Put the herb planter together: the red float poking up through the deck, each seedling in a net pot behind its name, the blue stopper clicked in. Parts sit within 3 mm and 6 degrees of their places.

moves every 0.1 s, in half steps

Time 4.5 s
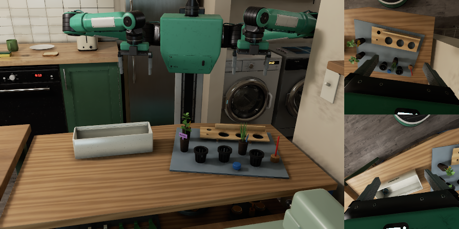C524 R469595562500600500600500496110e392551613 L584587541500600500600500496110e656546597

R501498503 L501498503
B501497499
B505488495
B509477489
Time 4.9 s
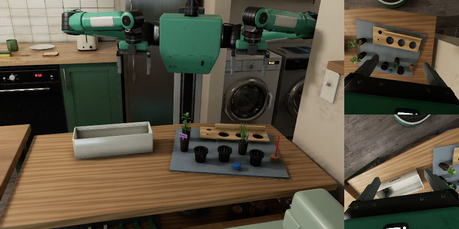C524 R465594562500600500600500495110e389551613 L581587540499600500600501495110e654546596

B513466484
B517456480
B520448477
B521443474
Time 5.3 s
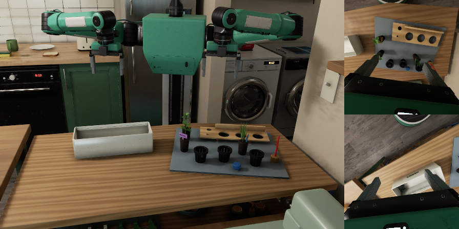C524 R435595559500600501599500488110e366551616 L549587530500600501599500489110e629546582

B521441473
B522441473
B521443474
B520447476
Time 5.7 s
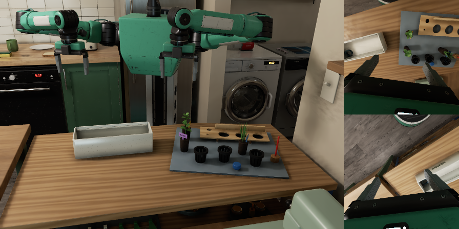C524 R399595560500600501598500481110e334551622 L509587522500600501598500481110e594546567

B517453479
B514463483
B510473487
B506485492
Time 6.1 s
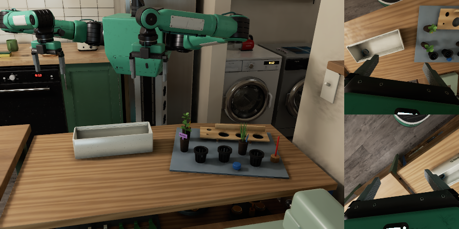C524 R377595562501600500597499476110e314551627 L486587518501600500597499476110e570546559

R508496501
hold
hold
hold
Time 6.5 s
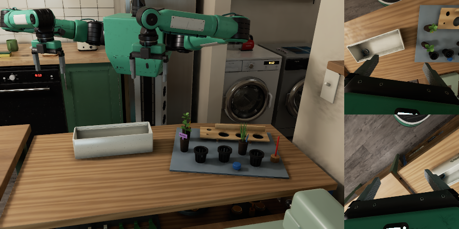C524 R378595562500600500597500476110e312551628 L487587518500600500597500476110e569546558

hold
hold
hold
hold
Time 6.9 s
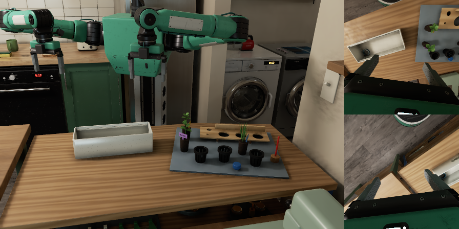C524 R377595561500600501597500476110e312551628 L486587518500600501597500476110e568546558

hold
hold
L535508496500492500460
L571520488500484500460
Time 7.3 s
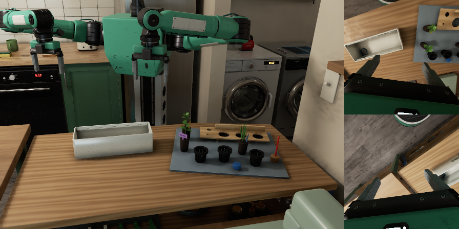C524 R377595561500600501597500476110e312551628 L491588517500600501598500480093e570547559

L597526485500478500460
L606528484500476500460
L609530483500476500470e562524543
L607530483498474499500e555522543
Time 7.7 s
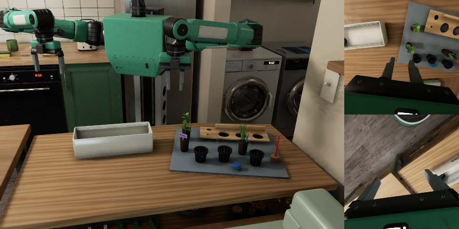C524 R377595561500600501597500476110e312551628 L514595513500600501600500498034e585553568

L605530482498474499500e551522543
L607530483500476500500
L607530483500476500500
L607530483501474498500
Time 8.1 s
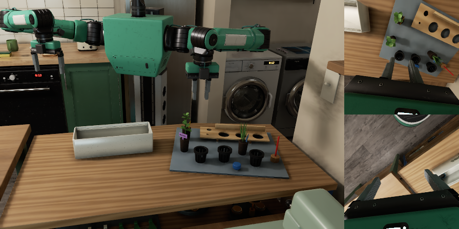C524 R377595561500600501597500476110e312551628 L537602509500600501599500517034e596558578

L607528483501474498500
L607528483498476499500
L604530484498476499500
L604528484498474499500e519510526
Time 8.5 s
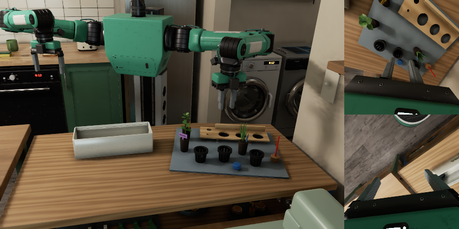C524 R377595561500600501597500476110e312551628 L561609505500600501593500536034e603563586

L605528482498474499500
L607528483498476499500
L605532482500476500500
L605532482500474500500
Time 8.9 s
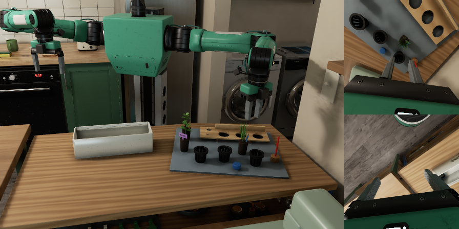C524 R377595561500600501597500476110e312551628 L584617500499600500585501553034e606566590

L604532484499476497500
L600534484499476497500
L580538488498480499500
L554538492498486499500e492500488
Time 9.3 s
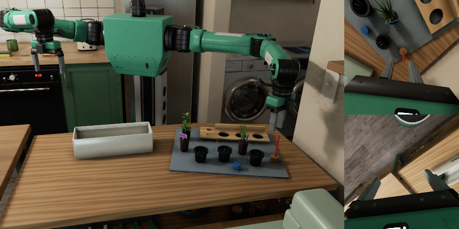C524 R377595561500600501597500476110e312551628 L604625497499600500575500566034e606568590

L528522497
L507502499
L497496501
hold
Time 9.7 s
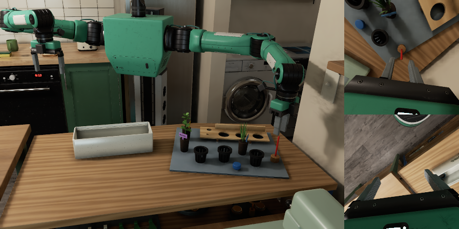C524 R377595561500600501597500476110e312551628 L607627497500600500574500567034e605568590

hold
hold
L497496503
L496494505
hold
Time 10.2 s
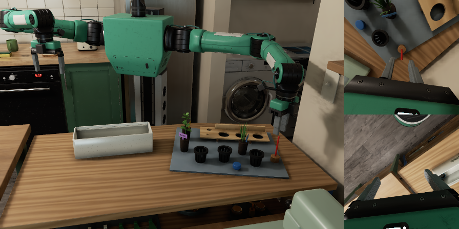C524 R377595561500600501597500476110e312551628 L606627497500600500574500567034e606568590

hold
hold
L499522502
L500548500
L500554500
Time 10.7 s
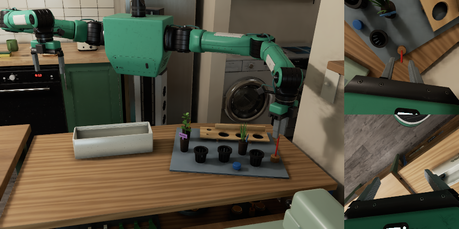C524 R377595561500600501597500476110e312551628 L606632497500600500574500567034e605569589

L499542502500498500500
L498522504
L498504504500500500500
hold
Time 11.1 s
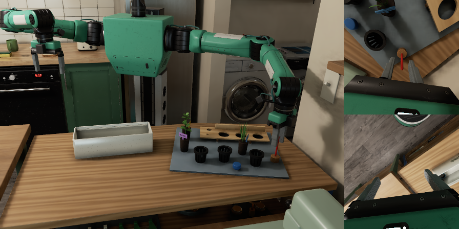C524 R377595561500600501597500476110e312551628 L607639496500600500574500567034e605570589

hold
L499496502500500500466
hold
L498498504
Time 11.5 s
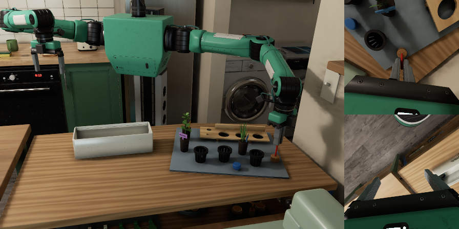C524 R377595561500600501597500476110e312551628 L607638496500600500574500567005e605570588

hold
L498492504
L499468502
L497438503
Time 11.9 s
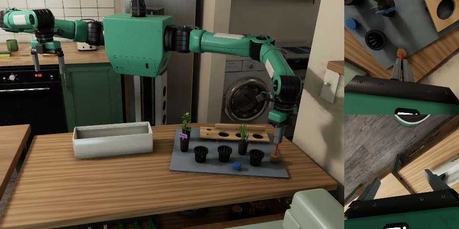C524 R377595561500600501597500476110e312551628 L607636496500600500574500567005e605570589

L489410504
L480392504
L465390504
L452396504
